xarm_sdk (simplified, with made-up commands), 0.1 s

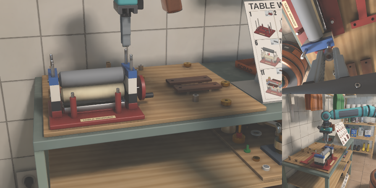R 782 306 950, 0 0 -100, 98 -18 0, 17. Camera -106 592 1149, 88 -32 -35, -35 -94 -1
arm.set_servo_cartesian([781.7, 305.7, 950.1, -179.8, 0.0, 79.6])
arm.set_gripper_position(131)

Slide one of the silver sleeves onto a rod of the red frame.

arm.set_servo_cartesian([781.5, 305.9, 946.5, -179.8, 0.0, 79.6])
arm.set_gripper_position(93)
